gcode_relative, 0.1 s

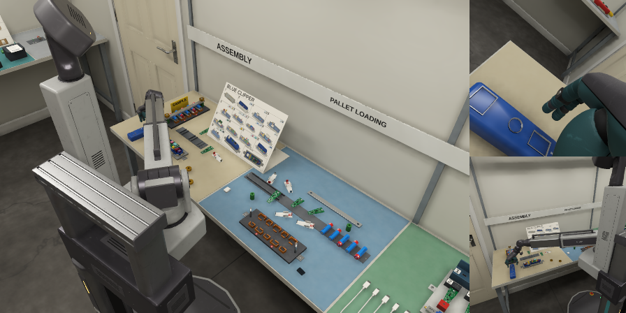R 531 640 890, 0 0 -100, 24 97 0, 65, tips 15 8 122, 24 87 123, 6 88 123, -9 32 78, -19 32 70. Base. Camera -532 -735 2065, 61 46 -65, 59 -81 -1

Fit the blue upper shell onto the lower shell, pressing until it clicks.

G91 G1 X-5.7 Y4.9 Z-8.5 A0.0 B0.0 C0.0 S65.1
